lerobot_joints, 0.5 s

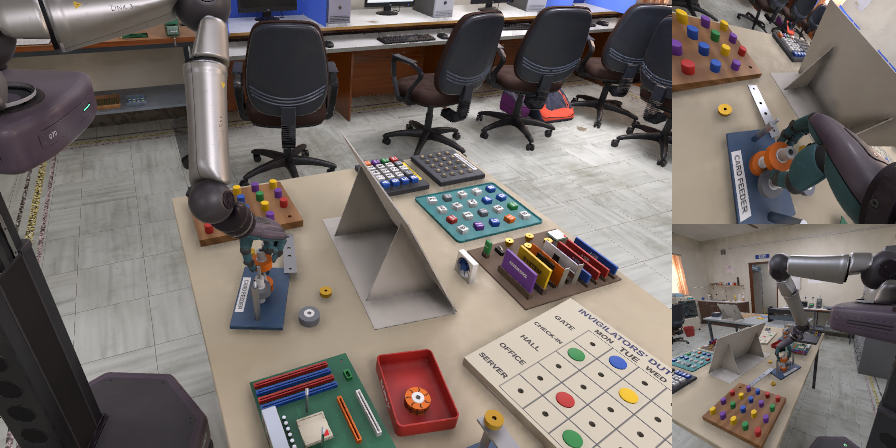R joints -29 86 -36 105 -45 -67 31, 462 61 98, 0 1 -100, 67 74 1, 35, tips 14 19 124, 24 70 125, 6 69 125, -10 43 56, -22 42 51. Torso joints 947. Camera 604 -729 749, 1 82 -57, 100 1 4
{"j1.pos": -29.4, "j2.pos": 86.4, "j3.pos": -35.7, "j4.pos": 105.3, "j5.pos": -44.7, "j6.pos": -66.6, "j7.pos": 30.9, "grip.pos": 37, "thumb_x.pos": 13.7, "thumb_y.pos": 18.8, "thumb_z.pos": 124.0, "index_x.pos": 23.5, "index_y.pos": 69.8, "index_z.pos": 125.0, "middle_x.pos": 5.9, "middle_y.pos": 68.9, "middle_z.pos": 125.2, "ring_x.pos": -10.4, "ring_y.pos": 42.6, "ring_z.pos": 55.7, "little_x.pos": -22.1, "little_y.pos": 42.1, "little_z.pos": 50.5, "t1.pos": 947.2}

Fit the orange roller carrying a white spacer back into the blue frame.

{"j1.pos": -28.9, "j2.pos": 90.3, "j3.pos": -34.6, "j4.pos": 102.0, "j5.pos": -42.4, "j6.pos": -66.3, "j7.pos": 30.2, "grip.pos": 21, "thumb_x.pos": 15.0, "thumb_y.pos": 33.7, "thumb_z.pos": 121.2, "index_x.pos": 22.5, "index_y.pos": 61.7, "index_z.pos": 123.3, "middle_x.pos": 6.1, "middle_y.pos": 61.6, "middle_z.pos": 122.7, "ring_x.pos": -10.7, "ring_y.pos": 42.8, "ring_z.pos": 55.5, "little_x.pos": -21.5, "little_y.pos": 41.7, "little_z.pos": 50.8, "t1.pos": 950.5}
